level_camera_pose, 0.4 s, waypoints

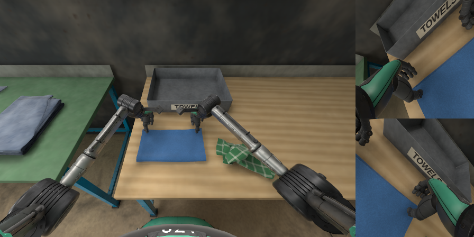R 88 537 426, 4 99 -17, -14 17 98, 43, tips 15 19 124, 21 76 125, 4 76 125, -12 76 121, -27 78 109. L -144 536 427, -1 99 -17, -13 -17 -98, 45, tips 15 -17 124, 21 -77 125, 4 -76 125, -13 -76 121, -28 -78 109. Base. Head 0 45. Camera 569, 0 74 67, 100 0 0
R522634356504599483486517598043t500500500i500500500m500500500r500500500l500500500 L464634357499599483487483402045t500500500i500500500m500500500r500500500l500500500 B500500500 E500500

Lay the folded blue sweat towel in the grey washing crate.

R521635352504598483486517598040t499500500i500499501m500498501 L465636353499598483487483402040t500498501i500502501m500502500r500501500
